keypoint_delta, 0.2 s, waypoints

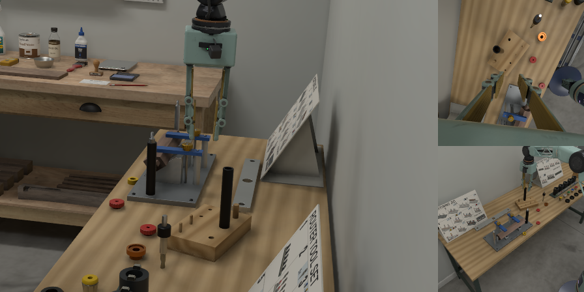R -8 449 1534, -1 100 1, -100 -1 -4, 44. Camera 1558, 2 30 95, 100 -6 0

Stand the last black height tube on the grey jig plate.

R535499458502499499502500496
